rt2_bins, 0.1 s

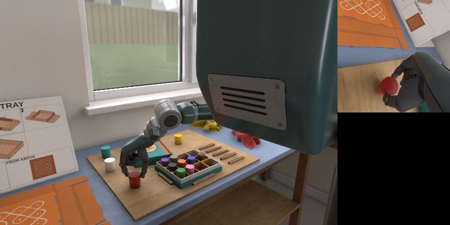R 444 60 55, 0 1 -100, 71 71 1, 20, tips 15 23 125, 15 72 125, 6 43 74, -10 40 66, -21 39 60. Base. Camera -124 330 422, 78 -56 -26, -58 -81 -1

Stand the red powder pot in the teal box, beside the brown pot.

0 128 128 128 128 128 128 244 128 130 127 128 126 127 128 128 126 128 129 127 129 128 126 128 128 128
